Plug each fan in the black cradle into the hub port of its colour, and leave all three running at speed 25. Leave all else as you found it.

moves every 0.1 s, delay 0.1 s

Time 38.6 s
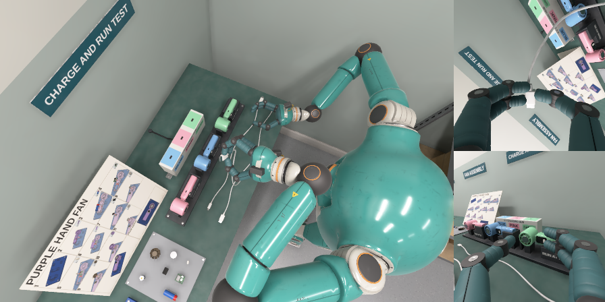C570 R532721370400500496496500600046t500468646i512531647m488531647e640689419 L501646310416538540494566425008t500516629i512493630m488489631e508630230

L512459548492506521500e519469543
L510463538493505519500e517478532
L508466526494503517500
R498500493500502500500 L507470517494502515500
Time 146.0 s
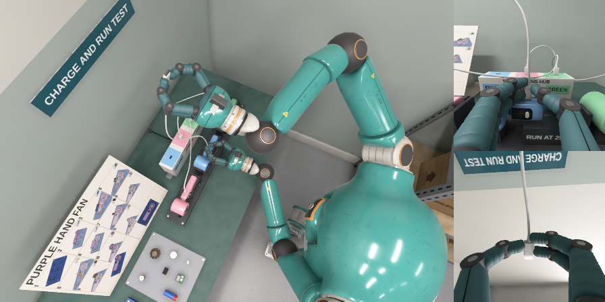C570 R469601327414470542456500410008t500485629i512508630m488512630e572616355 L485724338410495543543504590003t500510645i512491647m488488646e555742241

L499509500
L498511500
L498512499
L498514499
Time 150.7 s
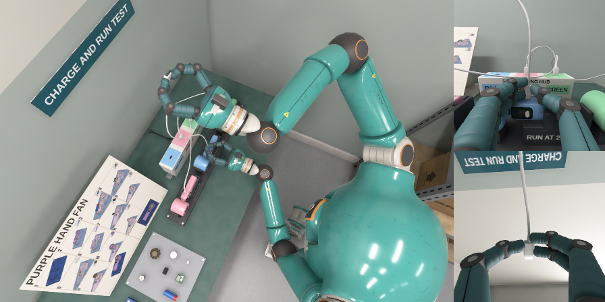C570 R470601327414470542456500410008t500485629i512508630m488512630e572616355 L485725338410493544543504590003t500510645i512491647m488488646e554743240

hold
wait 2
L496517498
L495517498
L494517498
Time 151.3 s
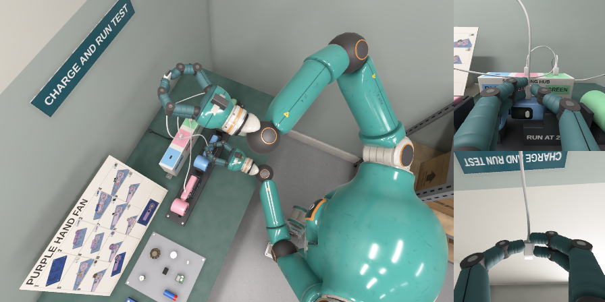C570 R470601327414470542456500410008t500485629i512508630m488512630e572616355 L485725338410493544543504590003t500510645i512491647m488488646e554743241

hold
L495517498
L497517497
L498517497
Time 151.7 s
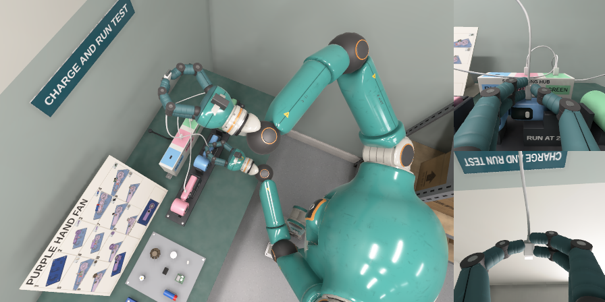C570 R470601327414470542456500410008t500485629i512508630m488512630e572616355 L485725338410494544543504590003t500510645i512491647m488488646e554743241

L498517497
hold
L496517497
L495517498
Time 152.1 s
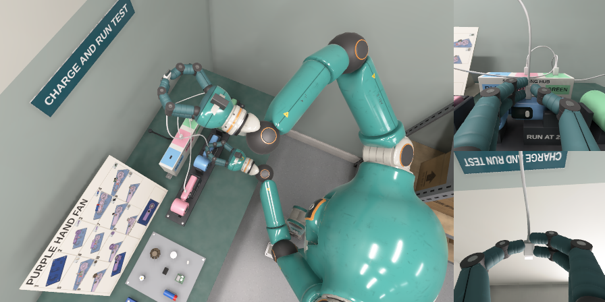C570 R469601327414470542456500410008t500485629i512508630m488512630e572616356 L485725338410493544544504590003t500510645i512491647m488488646e554743240

hold
hold
hold
hold
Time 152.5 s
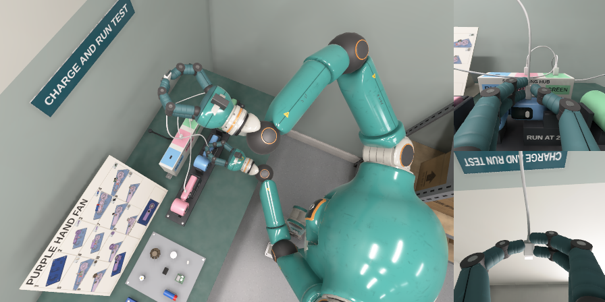C570 R470601327414470542456500410008t500485629i512508630m488512630e572616355 L485725338410493544543504590003t500510645i512491647m488488646e554743241

hold
hold
L498509499t500475485i500521489m500519491e498500498
L500503500t500489493i500508495m500508496
L500502500t500506499i500493499m500495500
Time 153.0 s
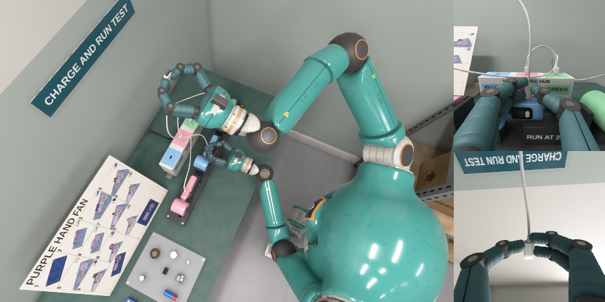C570 R469601327414470542456500410008t500485629i512508630m488512630e572616355 L485724338410495543543505590004t500510645i512491647m488488646e554742241

L500502500t500513500i500488500m500490500
Lt500514501i500487501m500489501
Li500491501m500489501
L501501499t500503500i500497500m500491501
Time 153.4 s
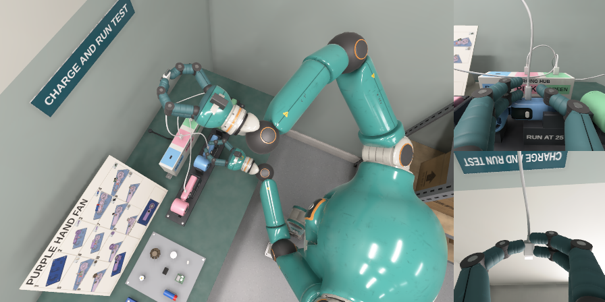C570 R469601327414470542456500410008t500485629i512508630m488512630e572616355 L485724338410496543543504590026t500523645i512479647m488480646e554742241

L502499498m500493501
L503499499
Lt500499500
Lm500499500
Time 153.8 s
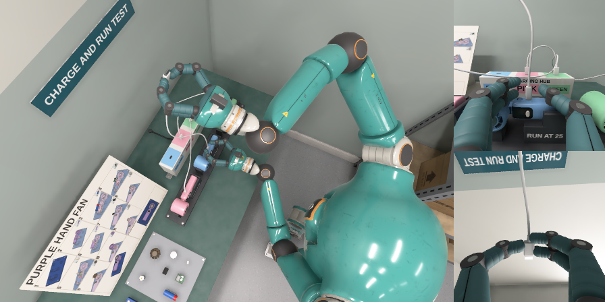C570 R469601327414470542456500410008t500485629i512508630m488512630e572616355 L486724337410496543543504590030t500523645i512478647m488474647e555742241

Lm500503500
Lm500504500
hold
hold
hold
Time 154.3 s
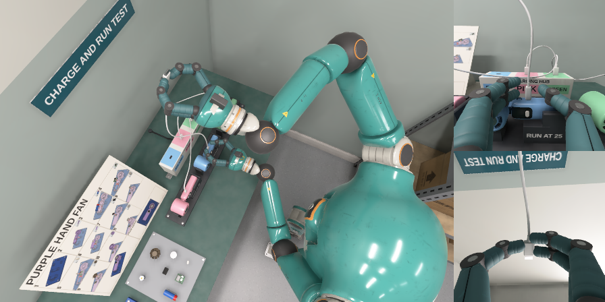C570 R469601327414470542456500410008t500485629i512508630m488512630e572616355 L486724338410496543543504590027t500523645i512478647m488478647e555742241

L499501500
L498502501
L498502501
hold
Lm500501500
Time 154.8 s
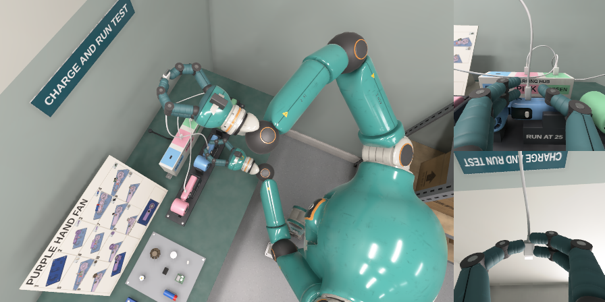C570 R469601327414470542456500410008t500485629i512508630m488512630e572616355 L486724338410496543543504590027t500523645i512478647m488478647e554742241

hold
Lt500496500i500504500m500505500
Li500505500m500506500
Lt500496500i500505500
L500501500t500496500i500505500m500506499
Lt500496500i500505500m500506499
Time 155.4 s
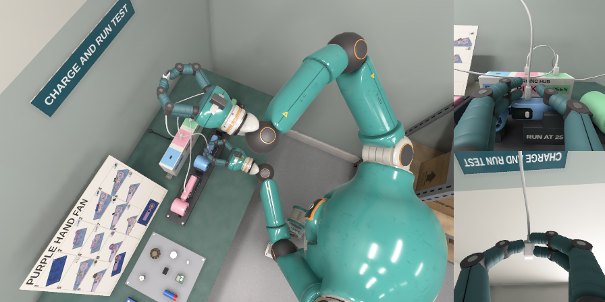C570 R469601327414470542456500410008t500485629i512508630m488512630e572616355 L485724338410496543543504590019t500519645i512483647m488483647e554742241

Lt500496500i500505500m500506499
Lt500496500i500505500m500506500
Lt500496500i500505500m500505500
Lt500501500i500505500m500506500
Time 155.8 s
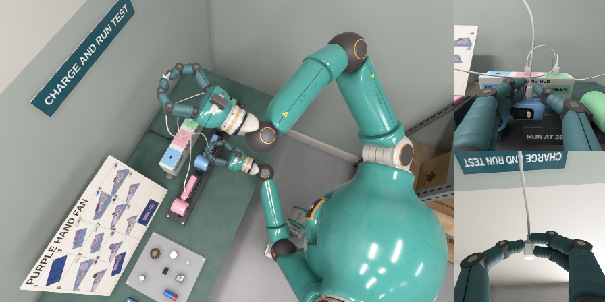C570 R469601327414470542456500410008t500485629i512508630m488512630e572616355 L485724338410496543543504590010t500514645i512488647m488487647e554742241

Lt500501500i500505500m500507499
Li500505500m500502499
Li500506500
Lt500494498i500505498m500507497
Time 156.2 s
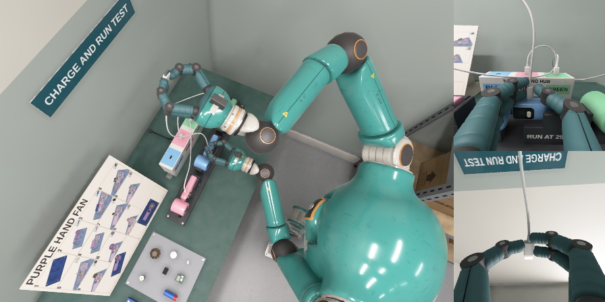C570 R469601327414470542456500410008t500485629i512508630m488512630e572616355 L485724338410496543543504590008t500516646i512492647m488489648e554742241

Lt500483493i500512494m500516494
Lt500473486i500520488m500523489
Lt500472483i500522487m500525487
Lt500472484
